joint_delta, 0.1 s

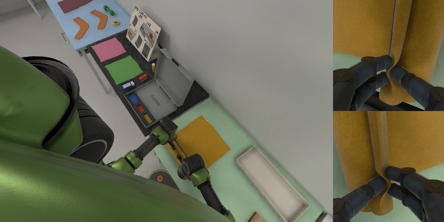R joints -53 -19 105 14 -88 81, 259 -36 98, 38 -21 -90, 79 -43 44, 0, tips 0 -11 145, 12 4 147, -12 5 147. L joints -15 -18 104 -3 -99 -13, 358 137 96, 38 -21 -90, -79 43 -44, 0, tips 0 10 146, 12 -4 147, -12 -4 148. Torso joints 818. Base. Camera 87 31 1005, 41 22 -88, 48 -88 0

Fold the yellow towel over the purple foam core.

R547506482506500450500t500522489i500481490m500484491 L489534460500499512500t500478488i500518491m500520490 B500500500
